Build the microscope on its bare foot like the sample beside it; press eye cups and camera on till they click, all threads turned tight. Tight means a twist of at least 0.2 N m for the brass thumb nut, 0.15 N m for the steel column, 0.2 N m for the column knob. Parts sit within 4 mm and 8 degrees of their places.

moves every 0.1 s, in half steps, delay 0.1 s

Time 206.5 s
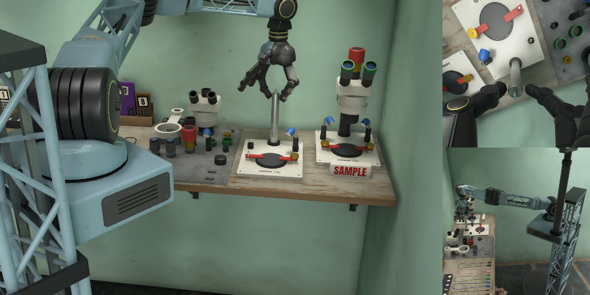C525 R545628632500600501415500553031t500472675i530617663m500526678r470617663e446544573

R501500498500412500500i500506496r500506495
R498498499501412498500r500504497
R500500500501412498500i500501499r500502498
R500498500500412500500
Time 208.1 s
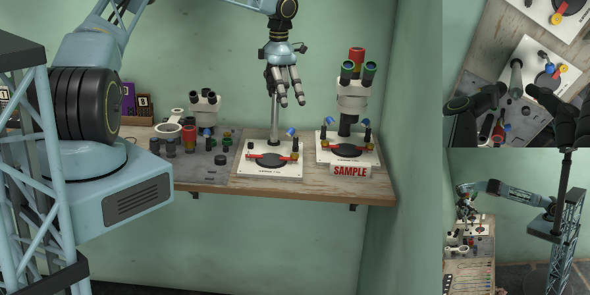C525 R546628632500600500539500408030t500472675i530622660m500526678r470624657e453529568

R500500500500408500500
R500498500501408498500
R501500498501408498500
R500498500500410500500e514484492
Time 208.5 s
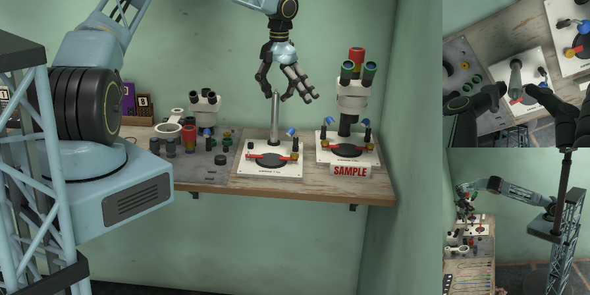C525 R546629632501600500590500457030t500472675i530622660m500526678r470624657e457524565

R500498500500438500500
R500500500500472500500
hold
hold
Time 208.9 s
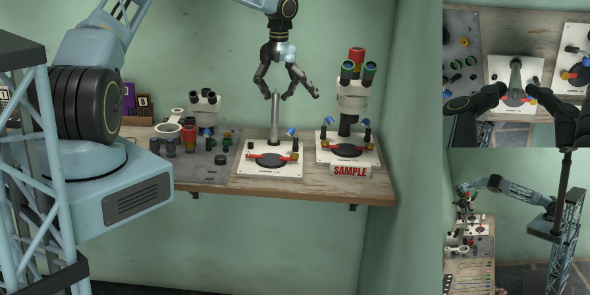C525 R546628632500600500599500484030t500472675i530622660m500526678r470624657e458522565

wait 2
R500500500500502500500i500503497
R500502500500504500500t500504500m500496500
R501502498500506500500
R501500498500514500500m500496500
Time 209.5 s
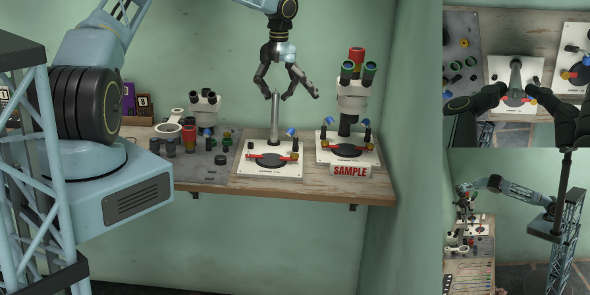C525 R546629632500600500598500482027t500474675i530621660m500524678r470624657e458523565

R501500498500542500500t500499500m500496500
R500500500499572502500m500496500
R500500500499590502500t500499500m500496500
R500500500500594500500m500500501
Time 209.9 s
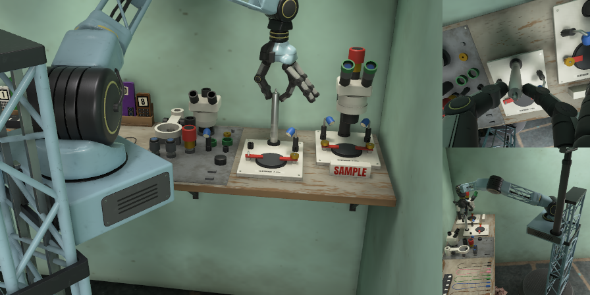C525 R546629632500600500586500450023t500473676i530621660m500520678r470624657e457524566

R498500499500594500500t500511497i500502499m500484494r500497503
R498500499500592500500t500521492i500498502m500469485r500495505
R498498499500592500500t500527488i500494505m500460477r500492506
R498498499500592500500i500492506r500492506
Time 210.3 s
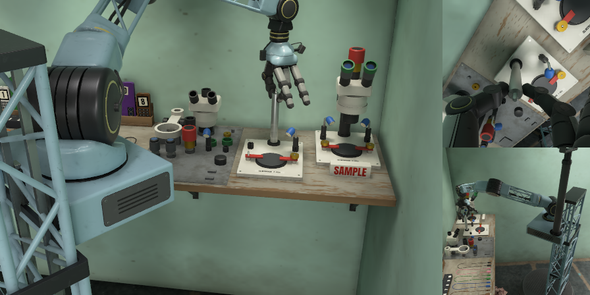C525 R546629632500600500530500405018t500477675i530620662m500518678r470620661e453529568

R498498499500592500500t500526489i500491506m500460477r500492506
R500496500500592500500i500493505r500492505e483528511
R497498501500590500500i500492505r500492505e483534513
R497498501500590500500i500492505r500492505
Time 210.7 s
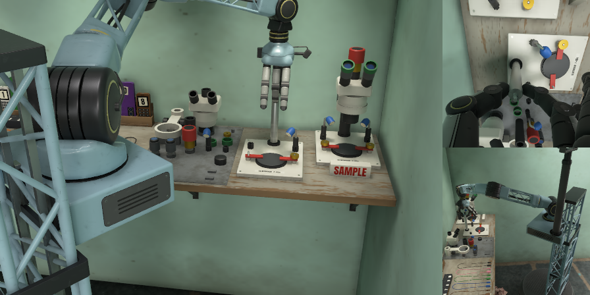C525 R545629632500600500475500403018t500477675i530611668m500518677r470611667e451533570

R497498501502588501500i500492504m500459477r500492505
R499498502502588501500i500493504r500492505
R499496502500588500500i500494503r500491504
R499496502499586502500i500494503r500493504
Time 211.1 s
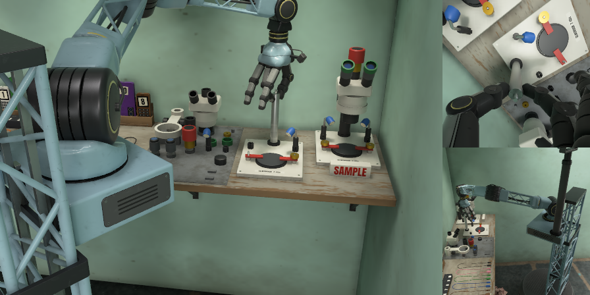C525 R545629632500600500418501442018t500478675i530600674m500518678r470600674e448539572

R499498502500574500500
R499498502502564501500
R499496502500558500500i500497501r500498501
R499496502500558500500
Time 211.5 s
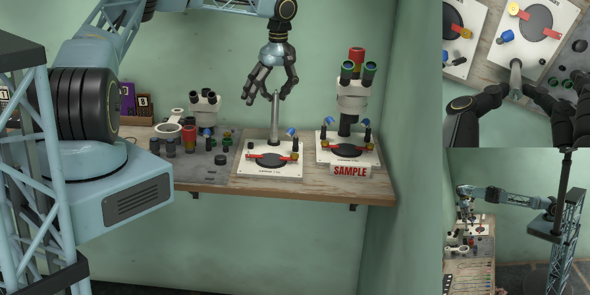C525 R545629632500600501402500482018t500478675i530596676m500518678r470596676e447541572

R499496504500558500500
R501496503500558500500
R501498503500558500500
R501496503500558500500e497512503
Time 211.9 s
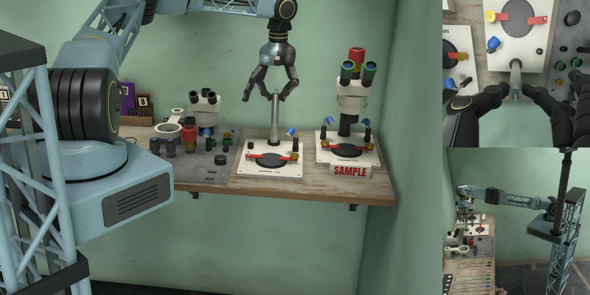C525 R545629632500600500404500527018t500477675i530594677m500518678r470595677e447543573

R501496503502560501500
R501498503502558501500
R501496503500558500500
R501496503500558500500
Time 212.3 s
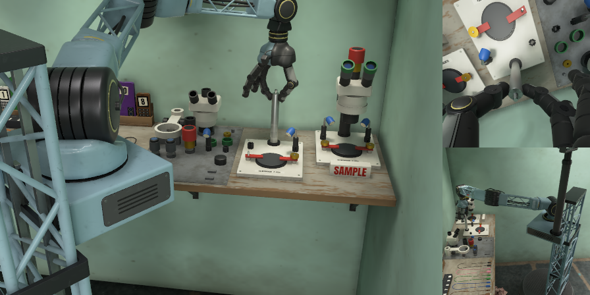C525 R545629632500600501419500559018t500477675i530594677m500518678r470595677e446545573

R503496503500558500500
R503496503500558500500
R503496503500560500500
R503496503502560501500
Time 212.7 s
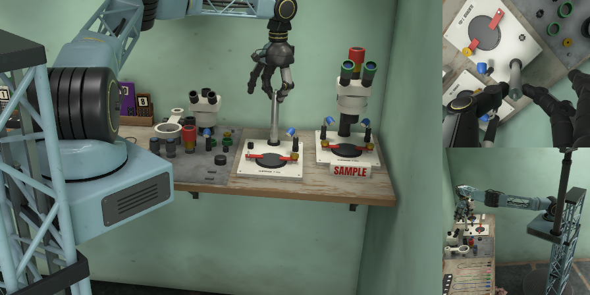C525 R545629632500600500454500589018t500477675i530594677m500518678r470595677e446548574

R504496501502560501500
R504496501500554500500
R500500500500494500500
hold
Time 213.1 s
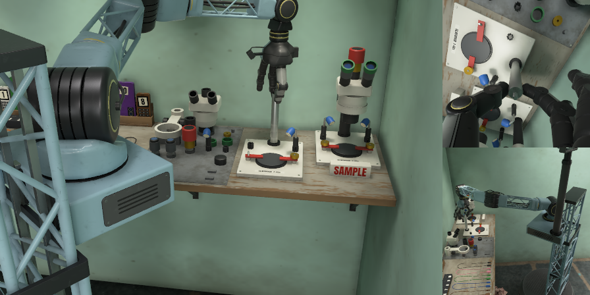C525 R545629632500600500479500598018t500477675i530594677m500518677r470595677e446548574

hold
hold
hold
R498500499498514499500
R498498499498528499500
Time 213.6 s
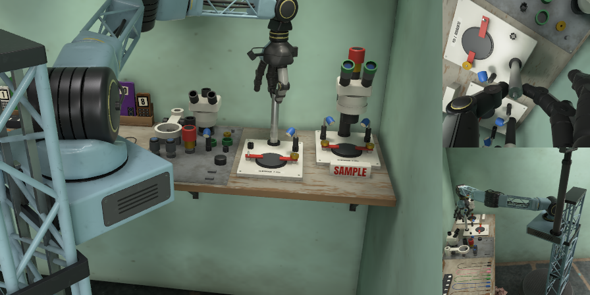C525 R545629632500600501472499596018t500477675i530594677m500518677r470595677e446548574

R496498499498524499500
hold
hold
hold
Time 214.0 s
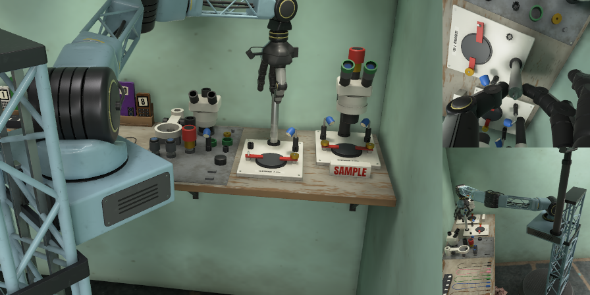C525 R545629632501600500485500599018t500477675i530594677m500518677r470595677e446549574

R500498500t500526488m500460478
hold
hold
R498498499
R500500500
